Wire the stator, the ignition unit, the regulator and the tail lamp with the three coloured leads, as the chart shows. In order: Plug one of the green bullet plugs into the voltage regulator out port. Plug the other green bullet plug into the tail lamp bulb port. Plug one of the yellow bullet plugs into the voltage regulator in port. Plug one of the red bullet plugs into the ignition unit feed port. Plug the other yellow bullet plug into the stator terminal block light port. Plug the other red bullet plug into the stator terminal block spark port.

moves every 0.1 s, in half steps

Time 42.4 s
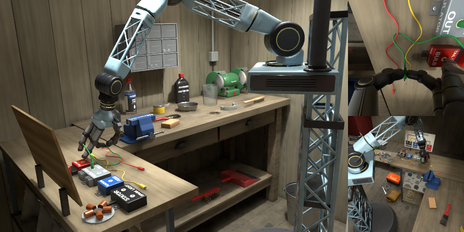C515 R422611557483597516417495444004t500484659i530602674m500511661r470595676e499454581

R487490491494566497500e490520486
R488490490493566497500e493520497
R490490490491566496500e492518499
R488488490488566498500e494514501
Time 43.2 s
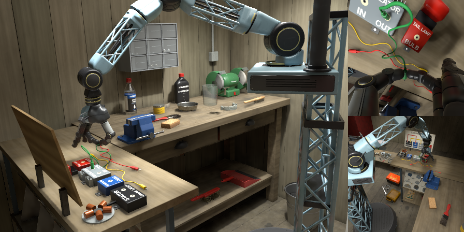C515 R417607552500600507410497543004t500484659i530602674m500511661r470595676e497460580

R488490490480564510500
R488490488479562516500
R488490486476558520500
R487490483475554526500
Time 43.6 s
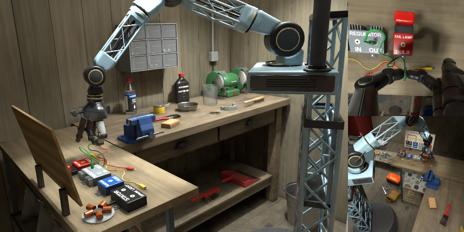C515 R414605549490599493440500580004t500484659i530602674m500511661r470595676e499455582

R485492483473548534500
R485494481474536538500
R487496481476524540500
R489500484478516543500
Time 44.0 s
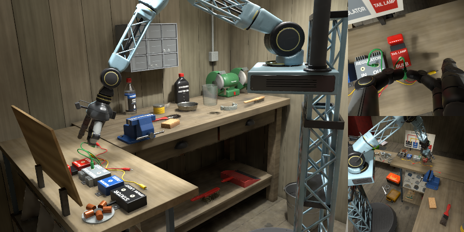C515 R410603544461590481465505594003t500484659i530602674m500511661r470595676e503448582

R490500486477508545500
R493502484479502545500
R494504487481496547500e482550574
R494506487482492552500e476578603
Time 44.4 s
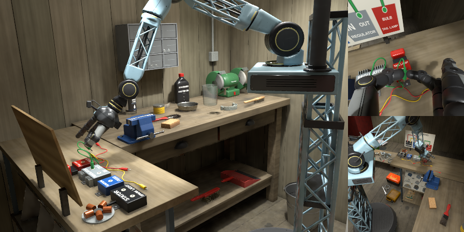C515 R408603541434570471467508594003t500484659i530602674m500510661r470595676e501453590

R491506492482492554500
R494510491480492553500
R496514487482490550500
R498516491486492542500
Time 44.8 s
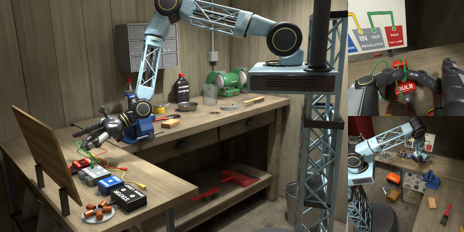C515 R405604539416538460459506591003t500484659i530602674m500510661r470595676e495474606

R499514496490494531500
R499510496494494519500
R501508494496496509500
Rt500520487i500506496m500471479r500499501
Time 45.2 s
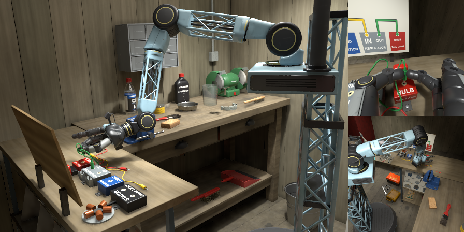C515 R405606538413523456456504589003t500484659i530602674m500510661r470595676e493485610

Rt500517489i500504498m500476483r500496502
R500500500500500502500t500514492i500503498m500480488r500494503
Rt500512493i500503498m500483490r500497501
Ri500502498r500501500
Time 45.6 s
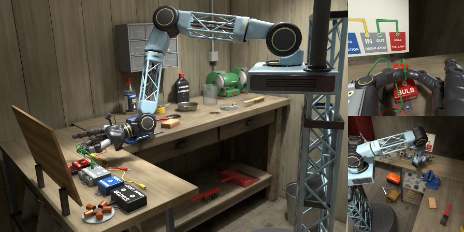C515 R405606538413522456456504589003t500484660i530604673m500510661r470590678e493486610

Ri500499500r500503499
hold
Ri500495502r500502499
hold
Ri500495502
R502500500500500502500i500495502
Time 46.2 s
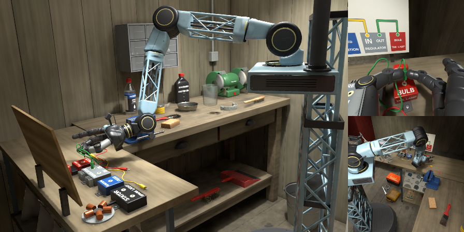C515 R405606538413522456456504589003t500484660i530599674m500510661r470594677e493486610

R502504500497500507500
R504506503493500515500
R507510503492500519500t500513492m500481489
R508510501492500521500
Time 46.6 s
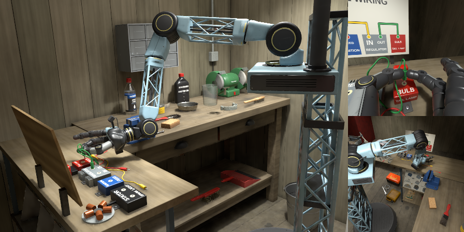C515 R406607539411512455455504589003t500484660i530595676m500510662r470594677e493494612

R504508501492500519500t500515490m500479486
R500510498493500513500t500517489m500476483
R498510498t500516489i500498501m500477484
R497508495t500513492i500496502m500482489r500497501
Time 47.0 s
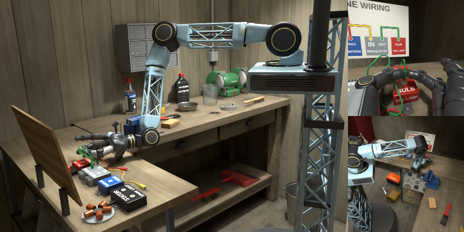C515 R406609538411502455455503589003t500484660i530595676m500510662r470594677e492503612

R493506497t500512492i500498501m500483489r500499500
R493508497
R496510497i500501500
R500510500
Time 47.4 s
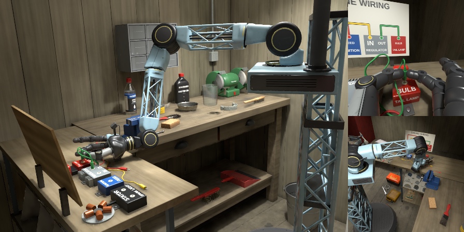C515 R404611538411501455455503589003t500484660i530593677m500510662r470593677e492505611

R502512500t500513492i500501499m500481488r500501499
R502512500t500515491m500478486
R502510500500500500500t500517489m500476483r500502500
Rt500519488m500473481r500501500
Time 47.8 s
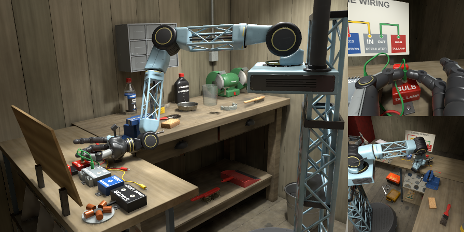C515 R404612538411501455455503589003t500484660i530594676m500510662r470594676e492506611

Rt500520486m500470478
Rt500522484m500468475
Ri500501500r500501500
Rt500516488i500508496m500476482r500508496
R502506500t500505495i500517491m500493493r500517491
R500502500503500493500t500497497i500522487m500506498r500522486
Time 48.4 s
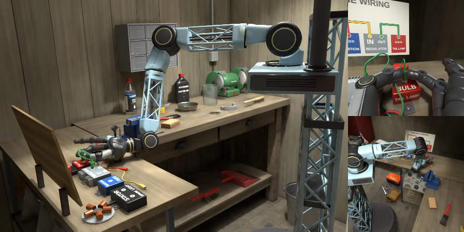C515 R405612538411501455455503589003t500484660i530602672m500511662r470602673e492507611

R498500498507500487500t500496498i500517489m500508499r500520486
R496496497507500485500t500495499i500513490m500508500r500515489
R495498495510500481500t500496500i500509493m500504500
R493498495510500481500t500497500m500501500
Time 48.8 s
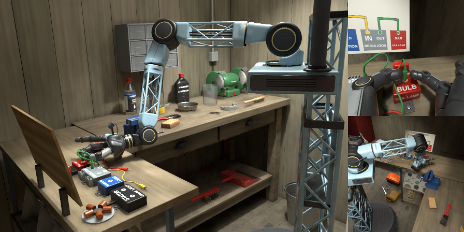C515 R404613537412513455455503589015t500480658i530622659m500518660r470624658e492499610

R493498493507500485500
R497500495504500491500
hold
hold
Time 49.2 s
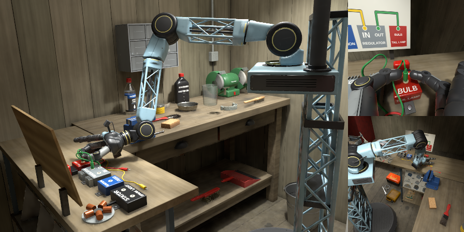C515 R403613536413521456455503589017t500478657i530625657m500518660r470625657e492494608

hold
Rt500501500m500499500
R500502500t500505500m500495500
hold
Rt500505501m500495500
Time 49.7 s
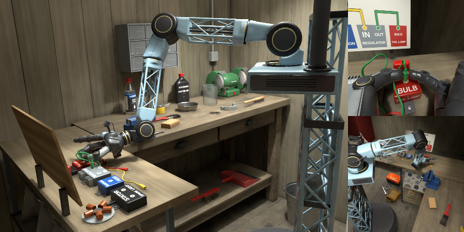C515 R403613536413521456455503589010t500482657i530625657m500515660r470625657e492494608

Rm500495500
Rt500505497i500498502m500489494r500497502
R500502500t500513492i500495505m500478486r500494505
R500506500t500519487i500491507m500470478r500493506
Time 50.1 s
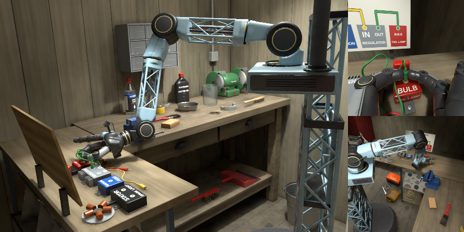C515 R403613536413521456455503589005t500484658i530623659m500512660r470622659e492494608

R500508500i500492507r500492506
R500510500t500517489i500492506m500472480r500492506
R502512500i500492506r500492506
R502512500i500492505r500492505
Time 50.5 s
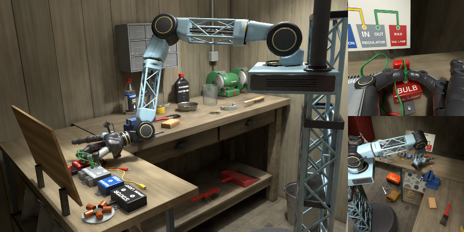C515 R403614536413521456455503589003t500485657i530612667m500512659r470612667e492495608

R502514500i500492505r500492505
R500516498i500493504r500492505
Ri500493504r500492505
hold
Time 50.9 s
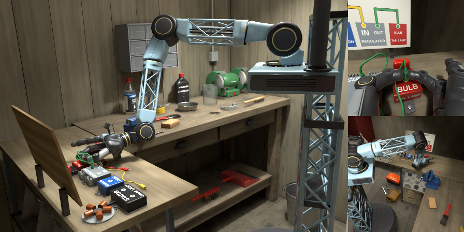C515 R403615536413521456456503589003t500485657i530603673m500512659r470602673e491496608

R502508500i500495502r500496502
hold
Ri500497501m500471480
R500502500i500496502r500498500e498496489
